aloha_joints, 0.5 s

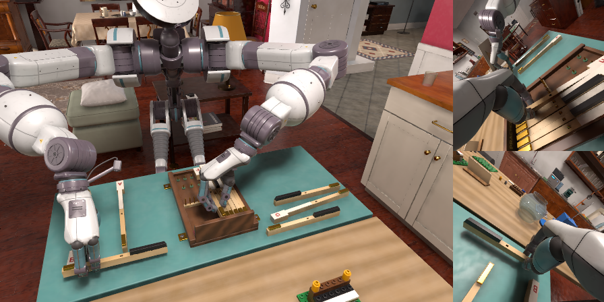R joints 138 46 -111 94 61 -50 52, 907 -232 48, 9 -8 -99, 99 15 8, 7, tips 22 45 154, 30 72 156, 6 72 155. L joints 137 47 -107 101 112 -41 -39, 775 89 65, 17 -2 -99, -17 98 -5, 10, tips 21 -43 154, 30 -73 156, 7 -74 155. Torso joints 288. Base. Camera 1414 -12 651, -83 16 -54, 18 98 1
[2.398, 0.813, -1.874, 1.764, 1.954, -0.720, -0.676, 0.08, 0.021, -0.043, 0.154, 0.030, -0.073, 0.156, 0.007, -0.074, 0.155, 2.406, 0.809, -1.943, 1.640, 1.073, -0.873, 0.908, 0.06, 0.022, 0.045, 0.154, 0.030, 0.072, 0.156, 0.006, 0.072, 0.155, 0.288, 0.000, 0.000, 0.000]

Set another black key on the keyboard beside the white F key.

[2.458, 0.882, -1.895, 1.824, 1.866, -0.698, -0.510, 0.20, 0.021, -0.036, 0.153, 0.030, -0.081, 0.155, 0.006, -0.081, 0.154, 2.451, 0.839, -1.908, 1.784, 1.152, -0.658, 0.558, 0.00, 0.021, 0.063, 0.149, 0.030, 0.061, 0.153, 0.006, 0.065, 0.151, 0.290, 0.000, 0.000, 0.000]
